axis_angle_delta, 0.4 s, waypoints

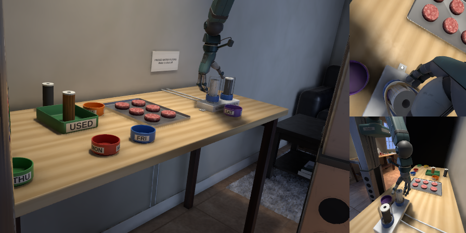R 413 -438 115, -32 -51 -80, 42 68 -60, 85, tips 15 -3 124, 21 97 125, 4 97 125. Camera -28 836 361, 41 -86 -30, -88 -46 11

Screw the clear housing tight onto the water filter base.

position: -0.1 0.0 0.1; rotation: 0.00 0.01 1.00 40.8; index: 0.0 0.1 0.0; middle: 0.0 0.0 0.0
